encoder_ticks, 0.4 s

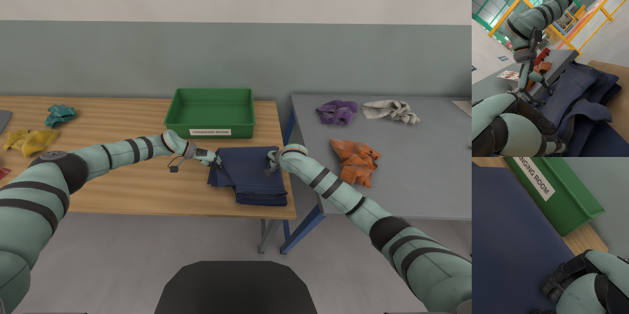R joints 33 30 -38 91 43 -75 55, 523 -141 53, 0 0 -100, 98 22 0, 19, tips 13 23 104, 18 54 105, 4 55 105. L joints 63 40 -82 64 -45 51 72, 505 77 74, 1 -33 -95, -2 95 -33, 0, tips 15 -38 105, 16 -49 105, 5 -43 107. Torso joints 324. Base. Head 0 48. Camera 98 0 649, 63 0 -78, 0 -100 0
2422,2390,1610,3086,2535,1197,2677,19,13,23,104,18,54,105,4,55,105,2764,2502,1111,2778,1538,2626,2864,0,15,-38,105,16,-49,105,5,-43,107,324,0,0,2048,2048,2595

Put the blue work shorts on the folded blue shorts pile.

2422,2390,1610,3084,2534,1199,2677,20,13,22,105,18,54,105,4,56,105,2799,2480,1054,2781,1505,2578,2942,0,16,-66,90,16,-34,98,4,-32,100,324,0,0,2048,2047,2595
